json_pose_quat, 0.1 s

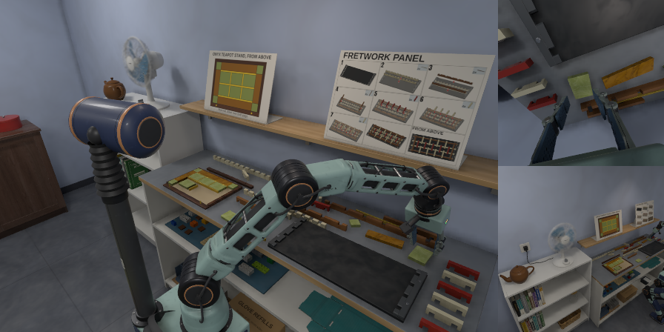R 600 -378 50, 39 -2 -92, 6 100 0, 56. Base. Camera -285 -521 694, 63 64 -43, 70 -72 -4
{"arm": {"position": [0.600, -0.378, 0.050], "rotation": [0.201, 0.027, 0.979, -0.007], "gripper": 0.056}, "base": [0.000, 0.000, 0.000]}

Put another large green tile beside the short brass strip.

{"arm": {"position": [0.603, -0.373, 0.032], "rotation": [0.199, 0.031, 0.979, -0.010]}}
